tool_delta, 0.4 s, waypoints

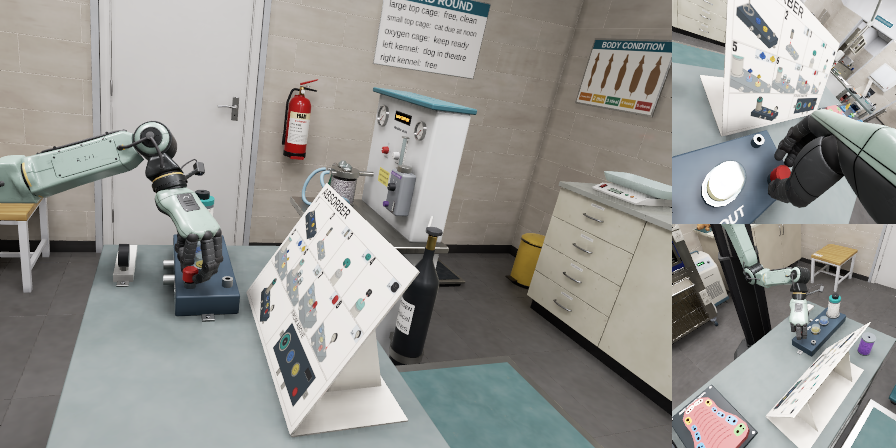R -216 441 859, -1 100 0, 78 1 -62, 30, tips 19 26 150, 31 75 149, 8 76 149, -13 52 68. Base. Camera 524, 5 33 94, 99 -15 0

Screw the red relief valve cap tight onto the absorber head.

R510525500500500500504t502503498i500509500m500509500r500498504 B500500500
